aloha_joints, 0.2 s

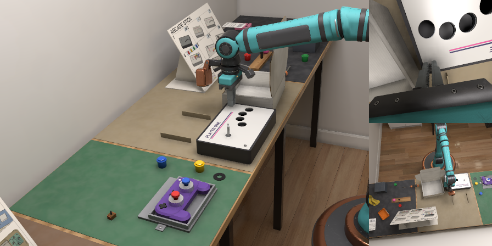R joints -19 -2 106 0 76 4, 601 187 921, 0 0 -100, -26 97 0, 8. Base. Camera -313 1335 1680, 62 -61 -49, -73 -68 -8
[-0.334, -0.033, 1.849, 0.000, 1.321, 0.069, 0.07, 0.000, 0.000, 0.000]

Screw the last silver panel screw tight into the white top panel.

[-0.335, -0.034, 1.849, -0.002, 1.322, 0.646, 0.00, 0.000, 0.000, 0.000]
